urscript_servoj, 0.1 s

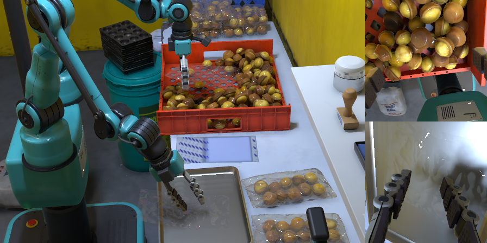R joints 38 20 147 14 68 56, 456 -439 796, 44 -5 -90, -89 10 -44, 45. L joints -15 11 119 0 90 15, 473 56 904, 0 0 -100, 0 -100 0, 116. Torso joints 23. Camera 414 -1728 1919, 2 83 -55, 100 -6 -5
servoj([0.6668, 0.3484, 2.5706, 0.2494, 1.1810, 0.9699]) # right
rq_move(157) # right
servoj([-0.2697, 0.1990, 2.0684, -0.0018, 1.5685, 0.2699]) # left
rq_move(0) # left
set_torso([0.023])

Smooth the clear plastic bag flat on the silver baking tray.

servoj([0.6608, 0.4034, 2.6106, 0.2537, 1.1855, 0.9584]) # right
servoj([-0.2697, 0.1990, 2.0686, -0.0018, 1.5693, 0.2699]) # left
